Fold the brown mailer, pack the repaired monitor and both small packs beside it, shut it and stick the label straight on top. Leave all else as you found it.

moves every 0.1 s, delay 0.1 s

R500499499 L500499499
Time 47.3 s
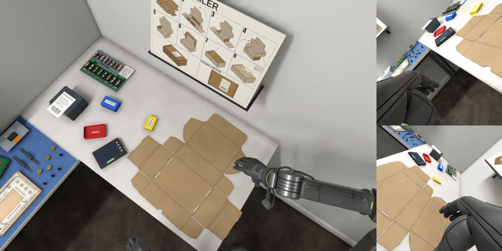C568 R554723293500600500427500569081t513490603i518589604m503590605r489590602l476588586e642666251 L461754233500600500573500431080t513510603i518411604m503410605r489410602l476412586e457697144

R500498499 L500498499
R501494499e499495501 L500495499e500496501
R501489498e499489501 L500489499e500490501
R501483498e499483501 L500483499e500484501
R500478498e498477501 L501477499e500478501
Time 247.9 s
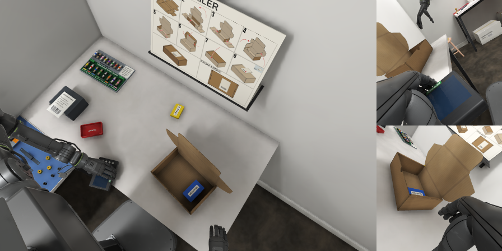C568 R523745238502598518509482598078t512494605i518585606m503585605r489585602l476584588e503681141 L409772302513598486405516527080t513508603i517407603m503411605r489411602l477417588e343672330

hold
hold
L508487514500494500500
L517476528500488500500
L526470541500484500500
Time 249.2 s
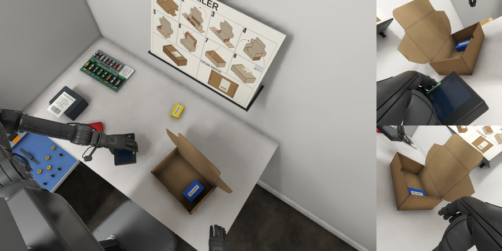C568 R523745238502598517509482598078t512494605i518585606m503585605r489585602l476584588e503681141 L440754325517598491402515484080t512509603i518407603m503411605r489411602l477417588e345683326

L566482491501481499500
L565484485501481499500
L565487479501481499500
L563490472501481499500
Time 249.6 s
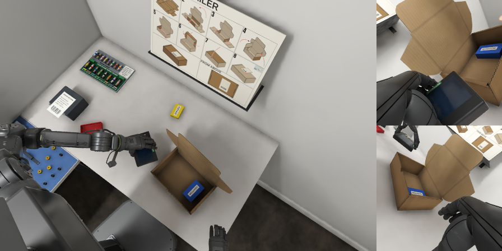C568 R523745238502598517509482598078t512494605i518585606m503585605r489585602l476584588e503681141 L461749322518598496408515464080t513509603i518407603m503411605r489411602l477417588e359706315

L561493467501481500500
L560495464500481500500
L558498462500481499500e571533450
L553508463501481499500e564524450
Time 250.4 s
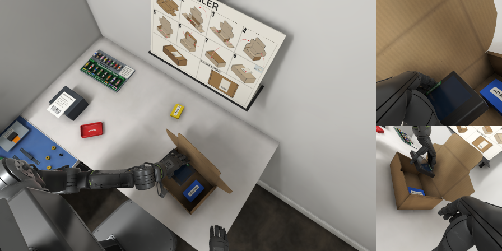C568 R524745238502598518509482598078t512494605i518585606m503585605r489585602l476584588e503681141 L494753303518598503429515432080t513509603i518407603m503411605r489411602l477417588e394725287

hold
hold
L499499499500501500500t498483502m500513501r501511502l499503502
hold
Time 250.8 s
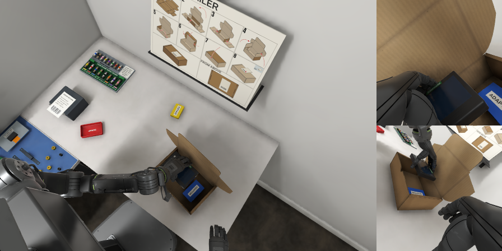C568 R524745238502598518509482598078t512494605i518585606m503585605r489585602l476584588e503681141 L495753302519598504430516430080t513509603i518407603m503411605r489411602l477417588e395726286

hold
L499498500500500500500
L498502500
L498509501499500501500t495482502i500520505r501510502l500501500
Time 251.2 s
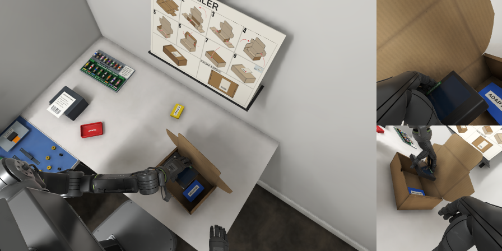C568 R524745238502598518509482598078t512494605i518585606m503585605r489585602l476584588e503681141 L495753302518598504429516431080t514509603i517408603m503411605r489411602l477418589e395726287

L497518501498501502500
L498525502497501503500
L499529501496500504500e503499506
L499530501496500504500e505498512
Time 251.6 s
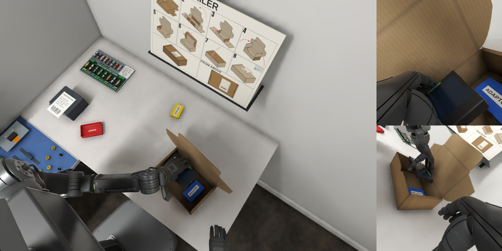C568 R524745238502598518509482598078t512494605i518585606m503585605r489585602l476584588e503681141 L495760303516599501429513431080t514509603i517408603m503412605r489412602l477419589e395726287

L499530501496500504500e505498514
L499527501496500504500e505498510
L499523501e505499505
L499517500498500502500t494482502m501513501l500499500
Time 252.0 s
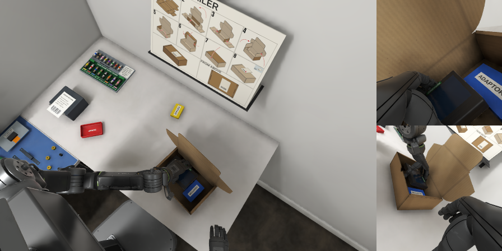C568 R524745238502598518509482598078t512494605i518585606m503585605r489585602l476584588e503681141 L495769303511599497428506431080t514509603i517408603m503412605r489412602l477419589e397725290

L498512499
L499507499
hold
hold
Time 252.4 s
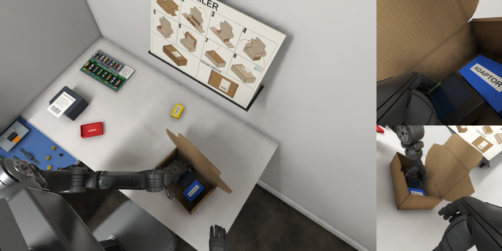C568 R524745238502598518509482598078t512494605i518585606m503585605r489585602l476584588e503681141 L495774303510599496428504431080t513509603i517408603m503411606r489411602l477418589e398725290

L499501500t497491502i500510504m501506501r501505501
Lt501500500i500501500m500501500r500500501l500501500
Lt500501500i500499499m500499499r500499500l500499500
Li500499499m500498499r500499500l500498499
Lt499501500i500498499m500498499r500499499l500499500
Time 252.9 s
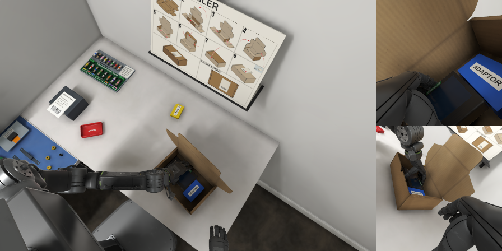C568 R524745238502598518509482598078t512494605i518585606m503585605r489585602l476584588e503681141 L495774303510599496428505430080t514512602i517406602m503410605r489409602l477417588e398725290

Lt500501500i500497499m500497499r500497498l500498499
Lt500506497i500496498m500495497r500495497l500494496
Lt500506497i500499499m500496498r500497498l499492495
Lt500503498i500502500m500499499
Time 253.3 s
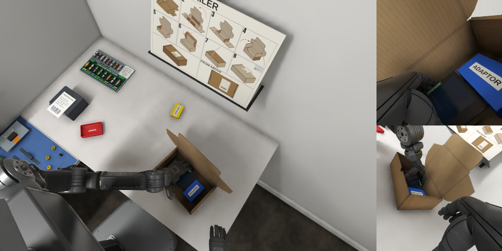C568 R524745238502598518509482598078t512494605i518585606m503585605r489585602l476584588e503681141 L495774303510599496428504431080t513516601i518403600m503406603r489406600l478413586e398725290

Lt500499500i500503501l499497498
Ll499498498
Ll500499499
Lt500499500
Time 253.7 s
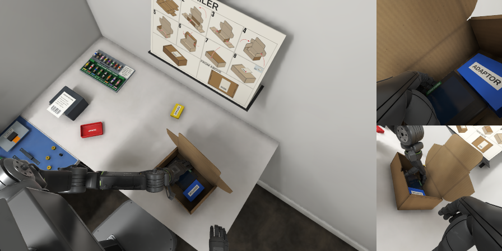C568 R524745238502598518509482598078t512494605i518585606m503585605r489585602l476584588e503681141 L495774303510599496428504431080t513516601i517406601m503406603r489406599l477408583e398725290

hold
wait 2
L498496500504499495500
L497493500509499490500t500498501i500502501m500502501r501501501l500503502
L494491500514499486500i500501500m501500500r501503502l500504503
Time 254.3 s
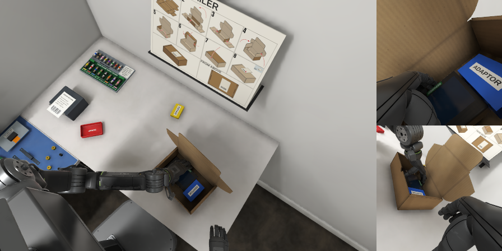C568 R524745238502598518509482598078t512494605i518585606m503585605r489585602l476584588e503681141 L495773303514599499429510430080t513515601i517406601m503406603r489406600l477408582e396725289

L492490500515500485500t500491503i500504502m500502501r500505503l500505504
L493492502512501488500t500483504i500508503m500505501r500505502
L497496505508501492500t500498501i500502502m500505502
L501498507t499505499i500503502r500505500l500503502
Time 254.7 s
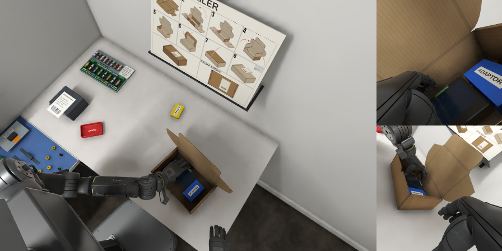C568 R524745238502598518509482598078t512494605i518585606m503585605r489585602l476584588e503681141 L494771304528595513431529433080t513504604i517412604m503411604r490411602l477413586e390726286

L504500507t499511497i500503501m500505501r500505500l500504502
L504500506i500509501m500506500r500505500l500504502
L503500504i500505500r500505500
Li500505500m500505500r500505500l500503502
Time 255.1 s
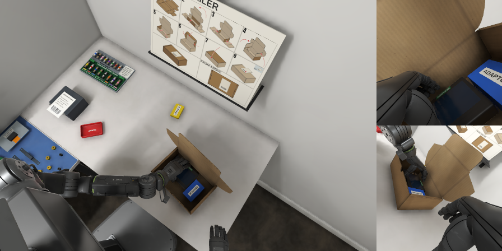C568 R524745238502598518509482598078t512494605i518585606m503585605r489585602l476584588e503681141 L495771306529595514432531434080t512514601i517419605m503417605r490417602l477417588e391726287

L498499500499500500500t500495502i500501501m500501501
L494494497496499504500t500486504i500506501m500503500r500504500l500504502
L491490495493499507500t501476505i500511501m500505500r500503500
L492490495493500507500t501471504i500514501m500507500
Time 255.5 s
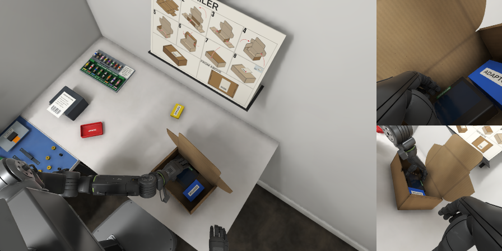C568 R524745238502598518509482598078t512494605i518585606m503585605r489585602l476584588e503681141 L494770305526596511431526432069t513504605i517424606m503420605r490422602l477421590e391726287

Lt501478501
Lt500482500i500510498m500509499r500506500l500505501
Lt500495499i500508497m500509499r500508500l500508501
Lt499519498i500486499m500495500r500497500l500497499
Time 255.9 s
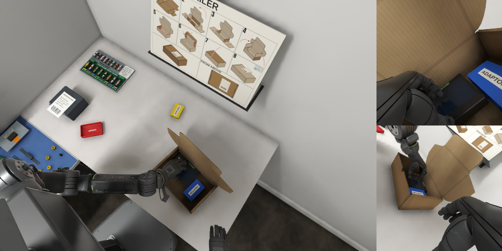C568 R524745238502598518509482598078t512494605i518585606m503585605r489585602l476584588e503681141 L493768304522597507430521432034t513481606i517439605m503430605r490427602l477426592e391725288

L499499500t499523497
Lt499517498
L498496500t500505499
L498475501499498500500t500505500i500494500m500494500r500494500l500496498e500499505
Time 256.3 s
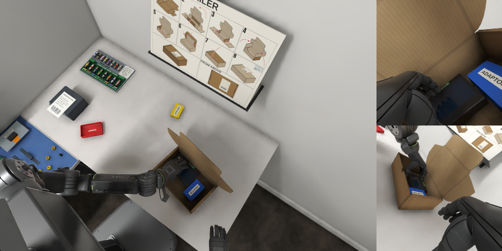C568 R524745238502598518509482598078t512494605i518585606m503585605r489585602l476584588e503681141 L493768304522597507430521432067t512501604i517421606m503422605r490421602l477420590e391725288

L496450504498496501500t500509499i500490499m500489500r500489500l500493497e502499507
L485437514497495502500t500510498i500490498m500489499r500489499l500495497e496497513
L472439526497494502500l500495497e487496518
L458456540497494502500l499496498e473492524
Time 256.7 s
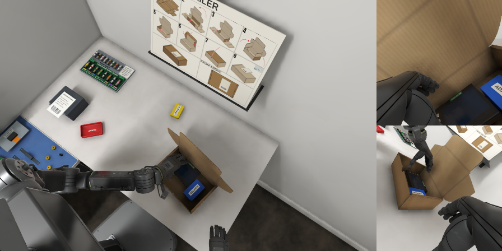C568 R524745238502598518509482598078t512494605i518585606m503585605r489585602l476584588e503681141 L490751308520598506433518428080t512511603i517412604m503410605r490410602l477414587e390725292

L447475551497494502500t500501500e460488528
L441489557497493503500r500499500e451483529
L439495560497493502500e448479529
L439497560497493502500e447475528
